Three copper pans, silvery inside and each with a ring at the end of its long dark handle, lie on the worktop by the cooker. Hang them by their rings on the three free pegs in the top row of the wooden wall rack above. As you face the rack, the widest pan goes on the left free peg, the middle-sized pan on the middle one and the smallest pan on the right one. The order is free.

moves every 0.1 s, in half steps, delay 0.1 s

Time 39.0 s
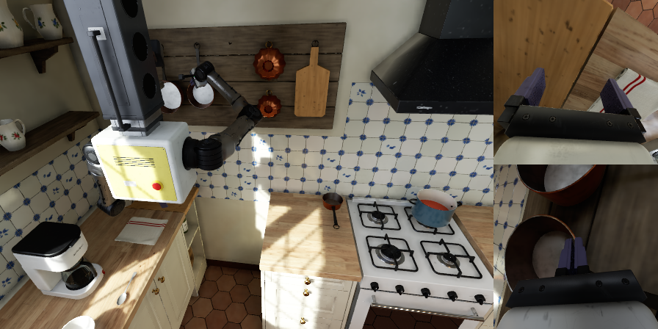C532 R419602631448550570468413538003e496628561 L355779589513599504507503400094e316718514

Re501500498
hold
hold
R500500500500500500529
hold
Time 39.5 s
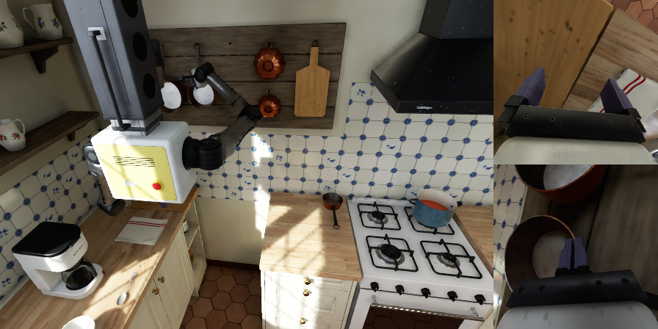C532 R419602631449550570468413538003e496629561 L355779589513599504507503400094e316717514

hold
hold
hold
hold
hold
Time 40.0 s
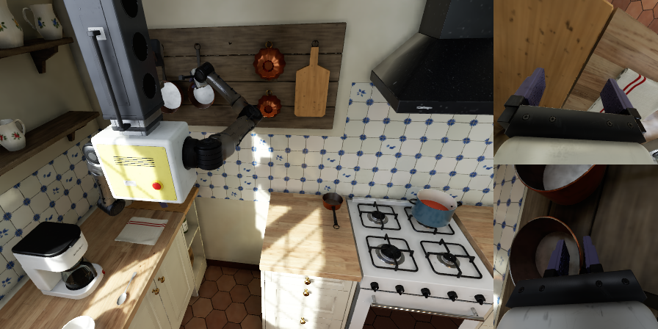C532 R419602631449550570468413538031e496629561 L355779589513599504507503400094e316717514

hold
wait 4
R500500496
R501496484
R502492468
R501486451
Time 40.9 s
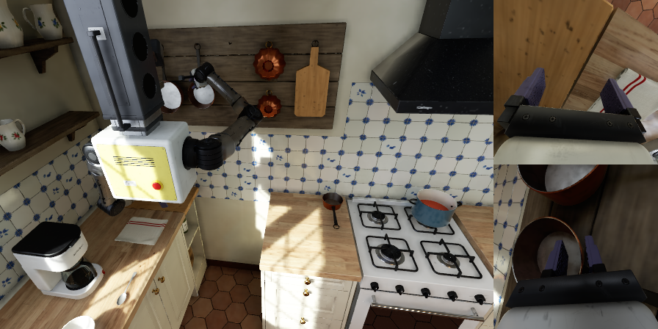C532 R419602629449550570468413538032e496629561 L355779589513599504507503400094e316717514

R501484436e525488487
R502482427
R502484430
R501484439
R501490458
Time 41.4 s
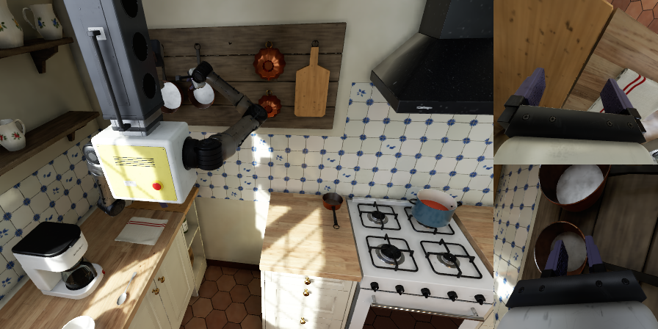C532 R420598612449549571468413538032e502627558 L355779589513599504507503400094e316718514

hold
R498500496
hold
hold
hold
R509514494503496492500
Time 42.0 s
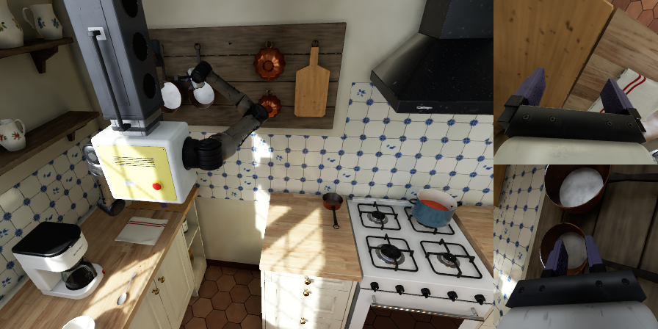C532 R419597608449550570468413538032e503626558 L355779589513599504507503400094e316718514

R519530486505492482500
R531552475509488468500
R540566468512484460500
R549580465512482453500
R554586468512480448500e557512456
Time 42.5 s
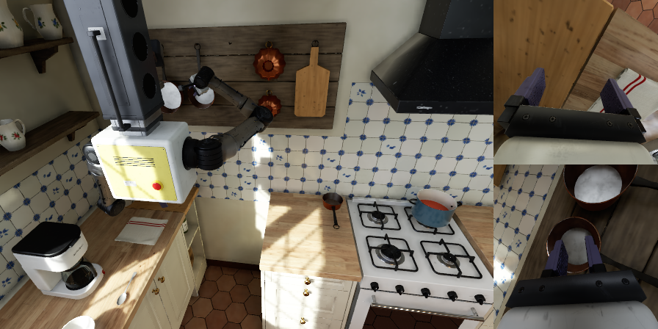C532 R426608603455556570445421528032e513630551 L355779589513599504507503400094e316718514

R558590473513480447500
R560590477512480445500
R562592481509480446500
R565596485508478448500
R567598489506478447500
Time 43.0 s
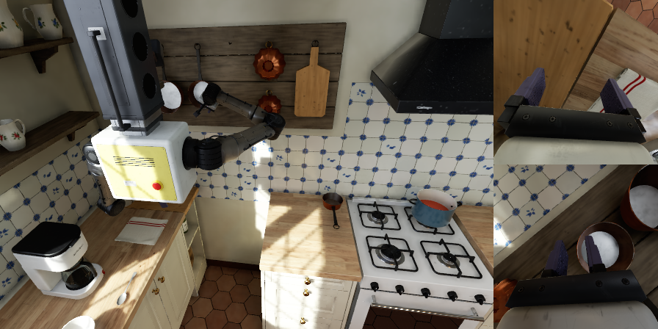C532 R440629597470566569413451510032e524633542 L355779589513599504507503400094e316718514

R568598494504478446500
R569596497504478446500e536514452
R570598498502478446500
R573600497499478447500
R574602500496480447500
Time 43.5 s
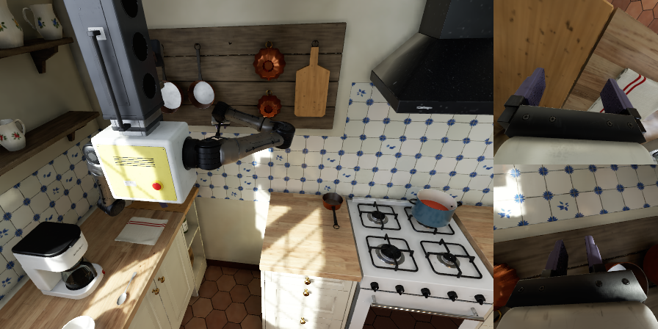C532 R458655595490572569401497489032e534639529 L355779589513599504507503400094e316718514

R574602503496480447500
R574602503493478448500e516514468
R575604501490478446500e512514474
R577602500489478447500e510512478
R573602497485478450500
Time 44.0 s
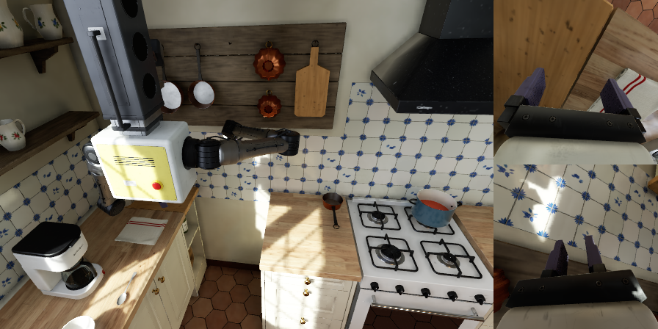C532 R477681596512575565414541469032e539644519 L355779589513599504507503400094e316717514

R574602496482478450500
R573604495479478451500
R574602493477478451500
R572602492474478452500
R571602489473478454500e491516511
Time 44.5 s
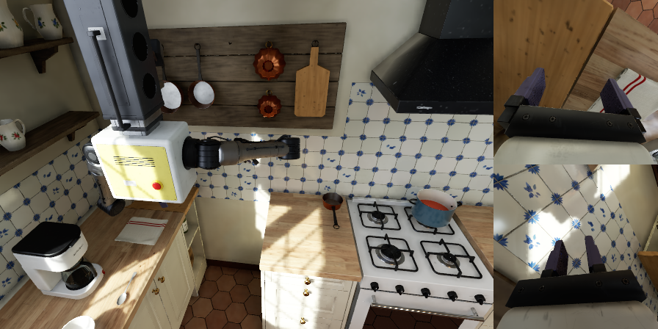C532 R496708595534575557447565445032e539649517 L355779589513599504507503400094e316717514

R571602486471478457500
R571600486468478458500
R569600485464478460500
R569602482463478462500
R570600481462478463500
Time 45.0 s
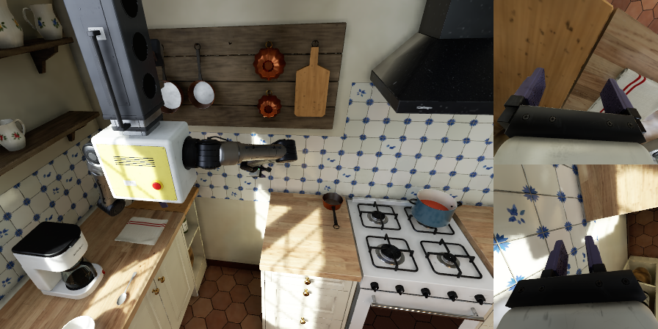C532 R515735592552572545487559420032e535655520 L355779589513599504507503400094e316717514

R568600480461480465500e466536530
R564594482461482468500e461538534
R558586485464482472500
R545568486471486479500
R531546489478492486500
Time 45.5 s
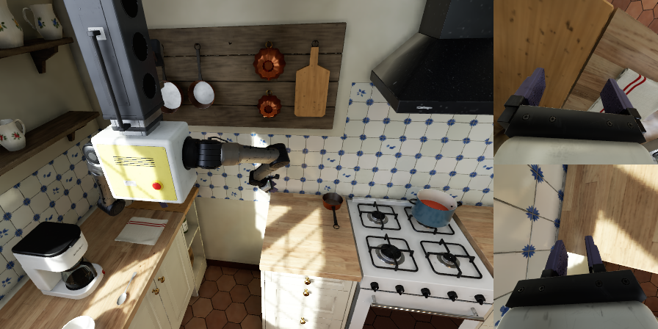C532 R532760587567567532517528406032e527665527 L355779590513599504507503400094e316718514

R514522497490496493500
hold
R500500500500500500500
hold
R500500500
B500495500
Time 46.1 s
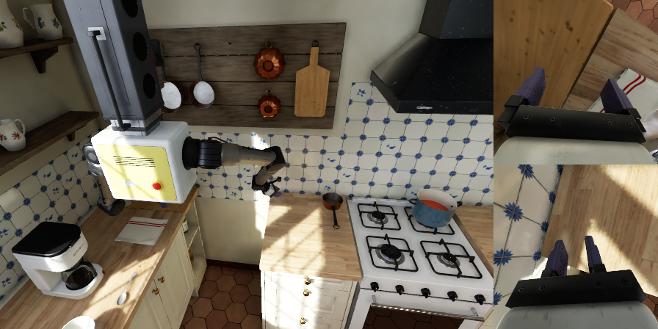C532 R536766586570566528522518404032e523669529 L355779589513599504507503400094e316717514

B500485500
B500473500
B500462500
B500453500
B500445500
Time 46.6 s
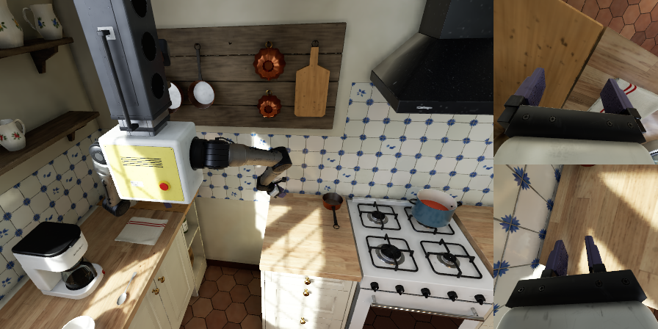C532 R546766584570566528522518404032e533669527 L364778588513599504507503400094e326717512

B500438500
B500433500
B500430500
B500430500
B500430500
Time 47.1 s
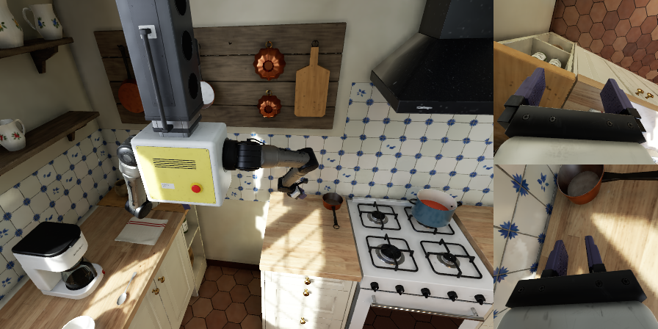C532 R581766578570566528522518404032e571669521 L400779582513599504507503400094e365717506

B500432500
B500437500
B500443500
B500451500
B500460500
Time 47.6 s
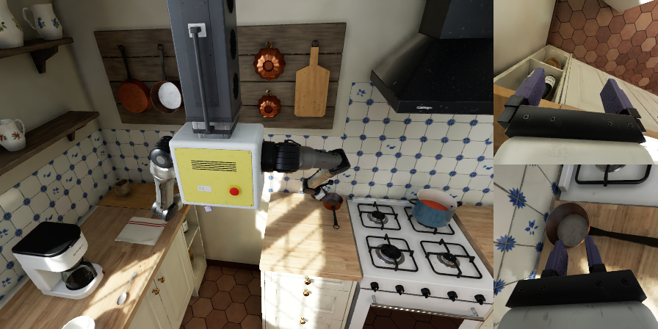C532 R611766573570566528522518404032e598669516 L430779577513599504507503400094e391718502

B499471500
B499481500
hold
hold
hold
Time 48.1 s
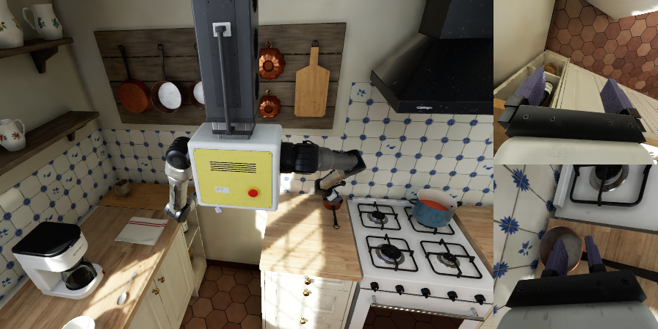C532 R625766571570566528522518404032e611669514 L444779574513599504507503400094e405718499

hold
hold
hold
hold
R511522502
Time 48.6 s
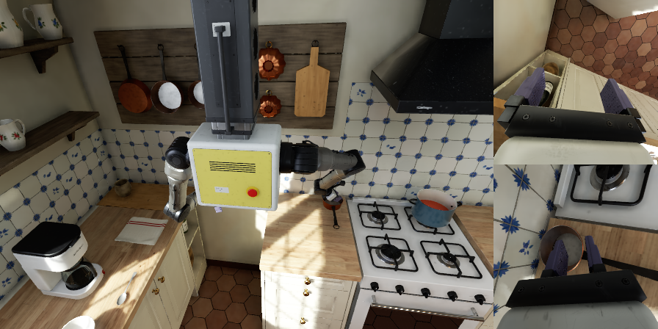C532 R624766571570566528522518404032e611669514 L443779575513599504507503400094e404717499

R523542505
R522552507
R516548508
R511546509
R506544509500498500468
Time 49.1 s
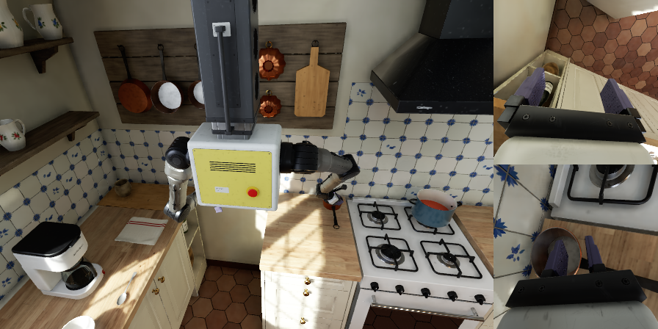C532 R629776573570566528522518404032e603679515 L443779575513599504507503400094e404717499

R503540509
R505536508
R504522505
hold
hold
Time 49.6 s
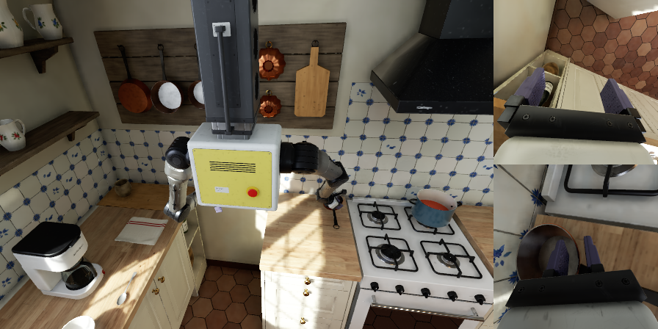C532 R630785574570566529523518404024e595686516 L443779574513599504507503400094e404718499

hold
hold
hold
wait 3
R498498499
R497488498
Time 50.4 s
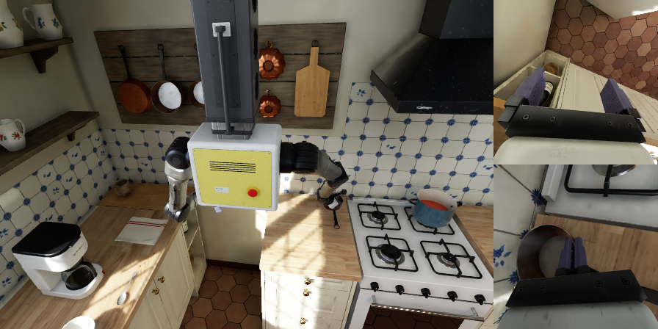C532 R630785575570566529523518404003e595686516 L443779575513599504507503400094e404717499

R496472495
R494448494
R491426492e564432496
R486416489502502501500e564426496
R488416490
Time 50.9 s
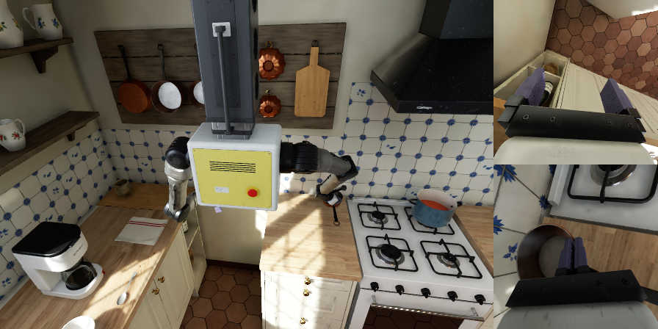C532 R628773572570566529523517404003e605677515 L443779574513599504507503400094e404717499

R489428491
R493442493
R495466497
R497484501
hold
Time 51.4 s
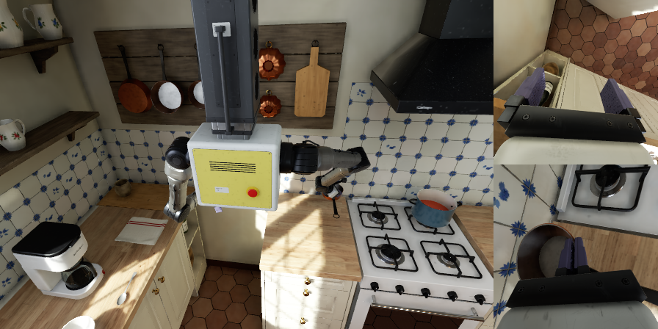C532 R625760570570566528522517404003e615665512 L443779574513599504507503400094e404718499

hold
hold
R486482503510502507500
R471464505518504512500
R450442508527508520500
R434426510535512527500
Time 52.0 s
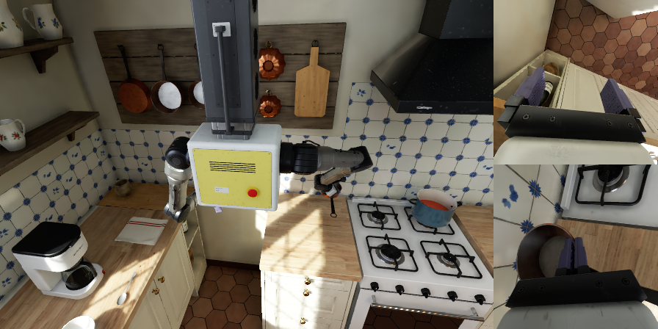C532 R620754571566568534518529406003e618661509 L443779574513599504507503400094e404718499

R420416513539514532500
R415412514541514536500e524470478
R410410513539516539500e519474481
R407410511537516543500e515478484
R406412508534518543500e512482489
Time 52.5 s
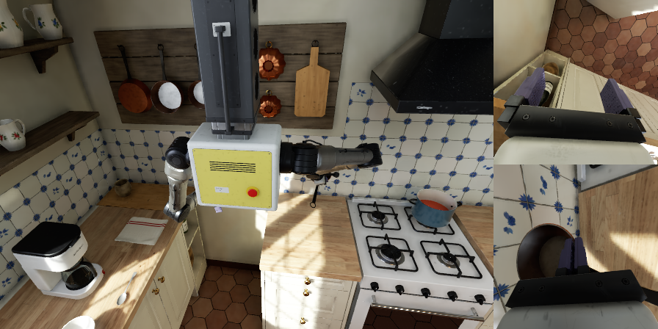C532 R600734573551572548494558419003e624655504 L443779574513599504507503400094e404717499

R406412508532518547500e506486494
R405412507528520549500e503488499
R403412506525522550500
R402412508522522550500
R403414506521522549500
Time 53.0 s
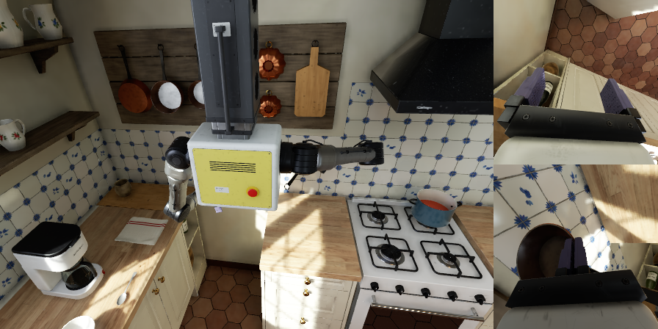C532 R576712575530575558454565440003e626651503 L443779574513599504507503400094e404717499

R404412505518524550500
R404412505515526550500e479498536
R404410505512526551500e472498544
R406410506509526549500e467496550
R409410505509526549500e462498552
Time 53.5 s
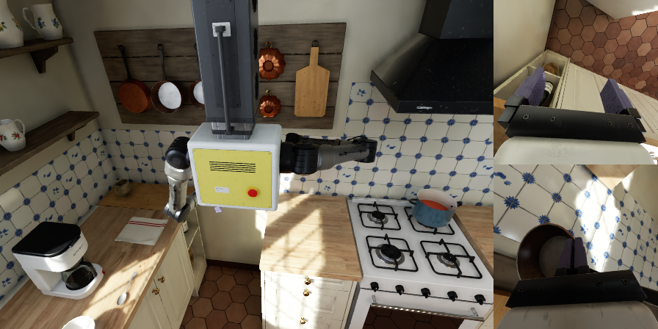C532 R551689576511577563418542463003e621651511 L443779574513599504507503400094e404718499

R407410507507528548500e456498557
R409410508504528548500e449498560
R410408511503528550500e444496561
R411406512503528550500e439494561
R413406513502528549500e432492561
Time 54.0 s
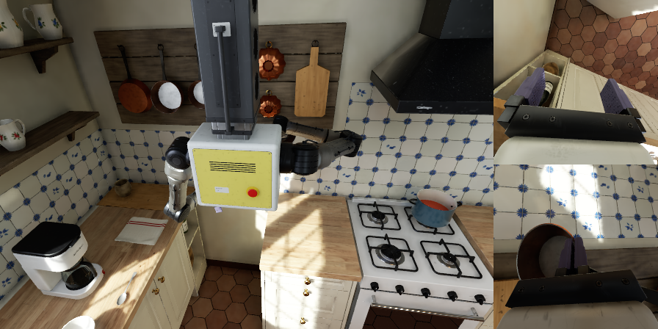C532 R527667577494576565401502488003e609651526 L443779574513599504507503400094e404718499

R413404517500528548500e426486562
R413404520498526547500
R417404522498524547500
R419402526498524547500
R420402532498524547500
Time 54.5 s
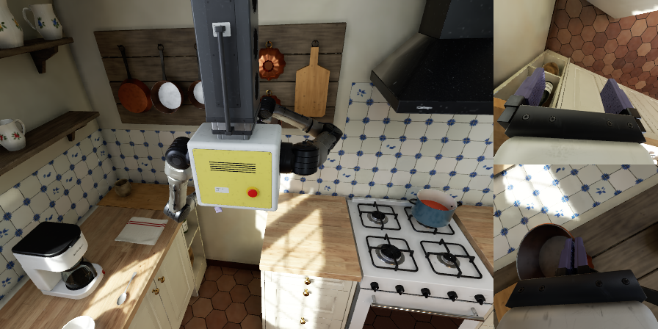C532 R505643582477572566409459513003e590648541 L443779574513599504507503400094e404718499

R421404534497522546500
R423402538496520547500
R425402542494518546500e419466529
R428404549495516544500e423462524
R430404552496512543500e423462519
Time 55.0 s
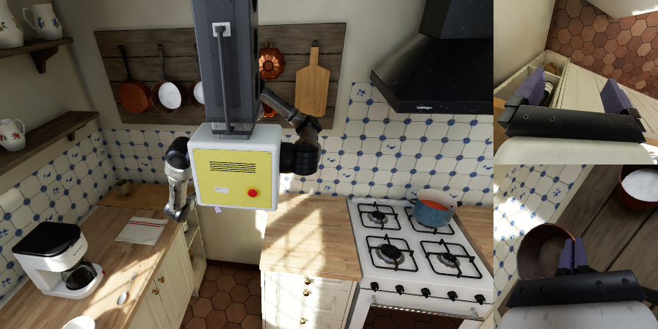C532 R485618592461563567438428532003e568642551 L443779574513599504507503400094e404718499

R436412554496510540500e429468514
R444418554496508536500e437468509
R457438544499506528500e451472506
R472456529500504519500e469476504
R487476516e487486501
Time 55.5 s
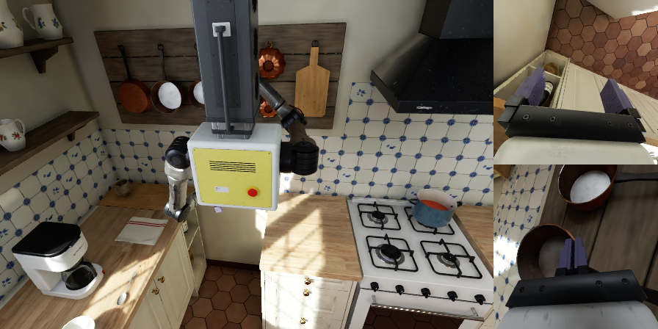C532 R470599605448552567467415540003e550633555 L443779575513599504507503400094e404717499

R498488506503500502500
R502498501503500499500
hold
R498498503
R484494514
